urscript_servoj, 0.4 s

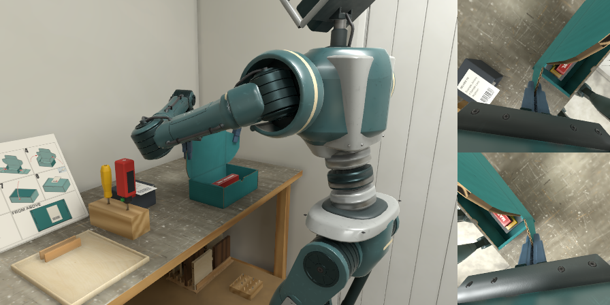R joints 70 41 -67 77 82 -83 -41, 568 -220 183, 10 25 -96, 96 -28 3, 2. L joints 65 26 -65 92 65 -89 2, 521 73 182, 17 -19 -97, -82 -57 -3, 2. Torso joints 440. Base. Camera -367 804 507, 66 -70 -27, -73 -69 0
servoj([1.2195, 0.7092, -1.1634, 1.3498, 1.4282, -1.4539, -0.7168]) # right
rq_move(250) # right
servoj([1.1315, 0.4606, -1.1273, 1.5999, 1.1338, -1.5455, 0.0272]) # left
rq_move(250) # left
set_torso([0.440])
set_base([0.000, 0.000, 0.0000])

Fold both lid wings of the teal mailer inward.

servoj([1.1676, 0.8007, -1.1722, 1.5971, 1.2996, -1.3684, -0.1316]) # right
rq_move(255) # right
servoj([1.0830, 0.4272, -1.1366, 1.7294, 0.9443, -1.6092, 0.5704]) # left
rq_move(254) # left
set_base([0.000, 0.000, 0.0003])
